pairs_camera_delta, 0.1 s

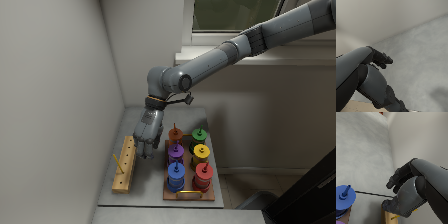R -49 119 543, -2 77 63, -43 56 -70, 24, tips 17 26 123, 25 67 124, 6 67 124, -13 40 67. L 285 298 239, 1 73 69, 87 -34 35, 96, tips 17 13 122, 29 -106 123, 6 -107 125, -18 -107 121. Base. Camera 686, -1 -73 -69

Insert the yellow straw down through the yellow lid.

R: position x=-51 y=+4 z=+11 rotation rx=+0.4 ry=+6.3 rz=+6.4 grip=+1 thumb thumb_x=+0 thumb_y=+1 thumb_z=+0 index index_x=+0 index_y=+1 index_z=-1 middle middle_x=+0 middle_y=+0 middle_z=+0 ring ring_x=+0 ring_y=-1 ring_z=-1 | L: position x=+0 y=+0 z=+0 | base forward=+0 left=+0 turn_left=+0.0
